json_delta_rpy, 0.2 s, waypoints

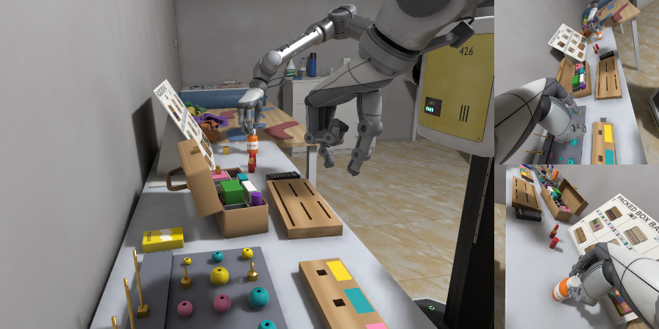R 509 -479 86, 1 3 -100, 73 69 3, 17, tips 16 32 134, 27 65 135, 7 66 135, -11 47 60. L 504 288 204, 0 0 -100, -50 87 0, 13, tips 15 -30 134, 16 -71 136, 7 -47 79, -11 -43 71. Base. Camera 699 730 354, -13 -94 -31, -99 15 -3

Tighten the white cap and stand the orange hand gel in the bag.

{"right": {"position": {"x": -1.7, "y": 0.4, "z": -5.7}, "rotation": {"roll": 0.5, "pitch": 0.2, "yaw": -15.0}, "grip": 0.02, "thumb": {"thumb_x": -0.8, "thumb_y": 27.9, "thumb_z": -9.7}, "index": {"index_x": -3.8, "index_y": -15.3, "index_z": -5.5}, "middle": {"middle_x": -0.5, "middle_y": -9.3, "middle_z": -3.4}, "ring": {"ring_x": 0.0, "ring_y": -0.6, "ring_z": 0.1}}, "left": {"position": {"x": 0.4, "y": -0.6, "z": 0.0}, "rotation": {"roll": 0.1, "pitch": 0.0, "yaw": 0.0}, "grip": 0.13, "thumb": {"thumb_x": -0.2, "thumb_y": 0.4, "thumb_z": 0.0}, "index": {"index_x": -0.2, "index_y": -0.5, "index_z": -0.1}, "middle": {"middle_x": -0.1, "middle_y": -0.1, "middle_z": 0.2}, "ring": {"ring_x": -0.5, "ring_y": 0.1, "ring_z": 0.0}}}
